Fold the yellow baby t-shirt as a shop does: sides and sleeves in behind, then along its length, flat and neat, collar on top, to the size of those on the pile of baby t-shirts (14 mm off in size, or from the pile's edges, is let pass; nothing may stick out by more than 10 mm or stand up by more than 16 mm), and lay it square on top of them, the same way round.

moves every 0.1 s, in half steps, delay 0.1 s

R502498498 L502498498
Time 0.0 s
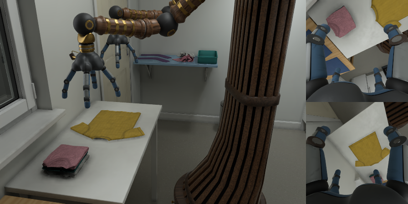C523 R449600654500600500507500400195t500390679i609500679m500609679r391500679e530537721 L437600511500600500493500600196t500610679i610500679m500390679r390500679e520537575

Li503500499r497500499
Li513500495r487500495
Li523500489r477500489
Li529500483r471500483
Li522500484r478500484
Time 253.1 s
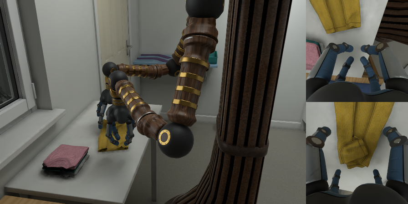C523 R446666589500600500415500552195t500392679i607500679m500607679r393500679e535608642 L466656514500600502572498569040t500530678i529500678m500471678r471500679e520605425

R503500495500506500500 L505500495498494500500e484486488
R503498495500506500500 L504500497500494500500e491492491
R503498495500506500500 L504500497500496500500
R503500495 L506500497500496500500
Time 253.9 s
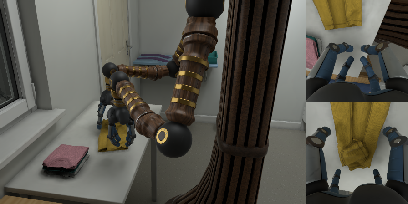C523 R446667587500600500419500559195t500392679i607500679m500607679r393500679e535609640 L467657512500600501567499574040t500530678i529500678m500471678r471500679e518603422

R502500498500504500500 L504500497500496500500
R504500497500504502500 L504498497500496500500
R504498497500504502500 L504498497500496500500
R504498497500504500500 L504500499500496500500
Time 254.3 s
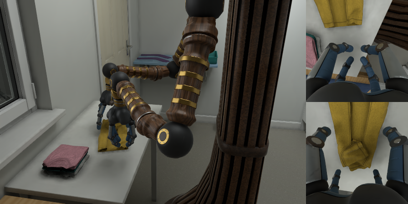C523 R446667586500600500421499561195t500392679i607500679m500607679r393500679e536610639 L468657511500600501565499576040t500530678i529500678m500471678r471500679e519603422

R502500498 L504500499e489494494
R502500498500502500500 L502500500498498500500e482490491
hold
L502498500
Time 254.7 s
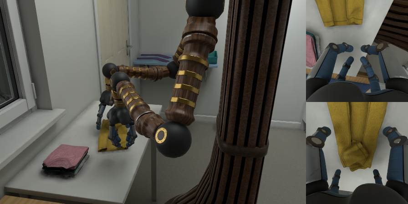C523 R446667585500600500422500563195t500392679i607500679m500607679r393500679e535610638 L468657511500600500563500578040t500530678i529500678m500471678r471500679e517602420

hold
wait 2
R505504477t500498500i502500500m500503500r497500500
R505510453
R506512445e482504476
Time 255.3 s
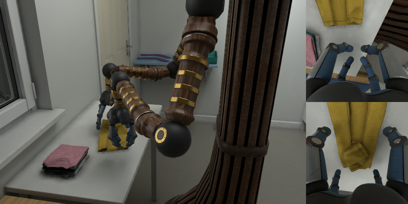C523 R447667584500600500422500563195t500392679i608500679m500608679r392500679e535610637 L468657511500600500563500578040t500530678i529500678m500471678r471500679e517602420

R507510450e483502482
R505508467
R504508483498500500500
R503516495
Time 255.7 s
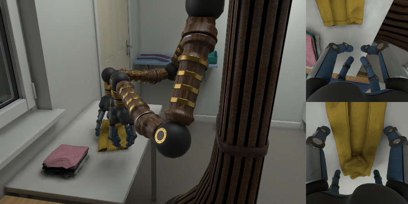C523 R447670573500600501422500563195t500390679i610500679m500610679r390500679e532611632 L468657511500600500563500578040t500530678i529500678m500471678r471500679e517602420

R504522499t500503500i497500500m500497500r503500500
R502516500t500505501i493500502m500492502r508500502
R502508500t500502500i499500500m500498500r502500500
R502504502i499500500m500498501r502500501
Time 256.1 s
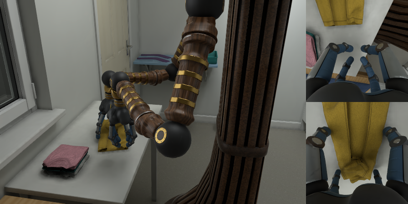C523 R448673572500600500422500563193t500393679i606500680m500607679r394500679e533612631 L468657511500600500563500578040t500530678i529500678m500471678r471500679e517602420

R502504502t500510503i484500504m500483504r517500504
R502504502t500523504i465500505m500465505r535500505
R502504500t500530504i455500503m500455503r545500503
R502504500t500524501i465500499m500465499r535500499
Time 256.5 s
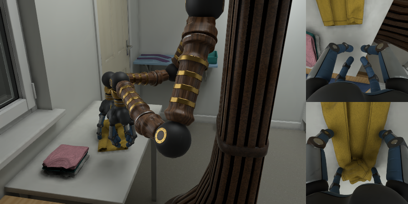C523 R448675572500600500422500563164t500405682i589500684m500589683r411500683e534612631 L468657511500600500563500578040t500530678i529500678m500471678r471500679e517602420

R502506502t500517498i477500496m500476496r524500496
R502506502t500526492i470500486m500470486r530500486
R502506502t500523492i483500491m500483491r517500491
R502508502t500520495i489500495m500489495r511500495
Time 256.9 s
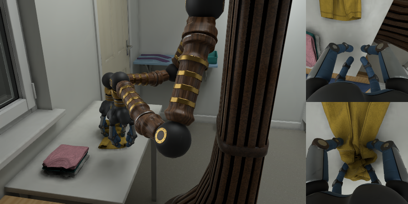C523 R448676572500600500422500563091t500437681i548500679m500547679r453500679e534612631 L468657511500600500563500578040t500530678i529500678m500471678r471500679e517602420

R502508502i501500502m500500502r500500502
Rt500504501i503500503m500503503r497500503
Ri504500503r496500503
Rt500500502m500503502
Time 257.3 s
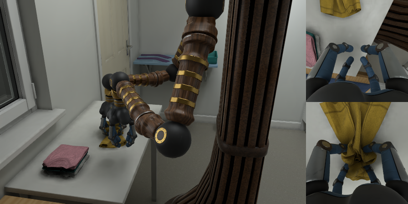C523 R448677572500600500422500563064t500455676i540500675m500539675r461500675e534612630 L468657511500600500563500578040t500530678i529500678m500471678r471500679e517602420

R500502502i503500502m500503502r497500502
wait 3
Rm500502501
Ri502500501
Rt500499501r498500501
R502500502i503500501
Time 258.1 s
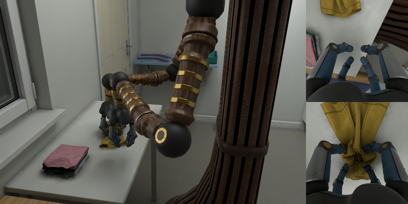C523 R448677572500600499422501563067t500455678i542500678m500542677r458500678e534612631 L468657511500600500563500578040t500530678i529500678m500471678r471500679e517602421

R502492502502502502500
R502480502i502500501
R502466500t500501500e487492508
R502466500
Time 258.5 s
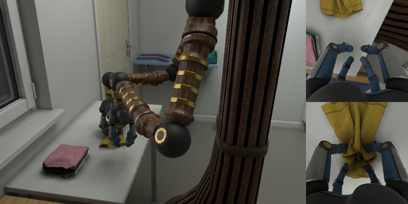C523 R448674572500600500423500564069t500454679i545500679m500543678r456500679e534612630 L468657511500600500563500578040t500530678i529500678m500471678r471500679e517602421

R502482502r501500500
Ri499500500
hold
R502498500
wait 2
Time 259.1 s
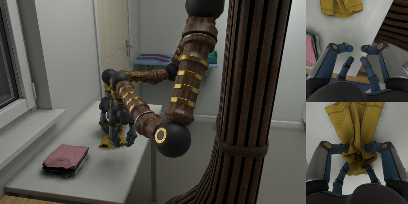C523 R447671572500600500423499563068t500455679i544500679m500543678r457500679e533611632 L468657511500600500563500578040t500530678i529500678m500471678r471500679e517602420

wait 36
R502510500
R502520500500500498500
R502524502
R500522502
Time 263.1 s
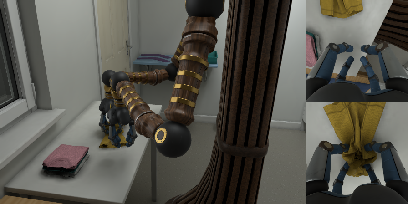C523 R448673572500600500423500563068t500455679i544500679m500543678r457500679e533612631 L468657511500600500563500578040t500530678i529500678m500471678r471500679e517602420

R502518502
R502512502
hold
hold
